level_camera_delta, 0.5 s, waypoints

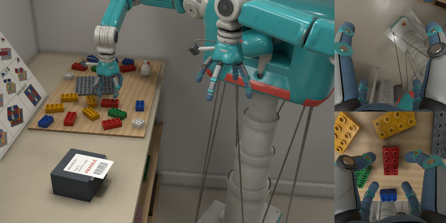R -193 670 1250, 0 100 1, 75 0 66, 64, tips 0 -38 123, 39 0 123, 0 39 123, -39 0 123. L 163 452 892, 0 100 0, -83 0 56, 126, tips 0 73 123, 73 0 123, 0 -73 123, -73 0 123. Base. Camera 1541, 2 51 86, 100 -4 0

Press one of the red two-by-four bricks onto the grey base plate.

R503542501498499499491t500505500i495500500m500495500r505500500 L500500500 B500500500
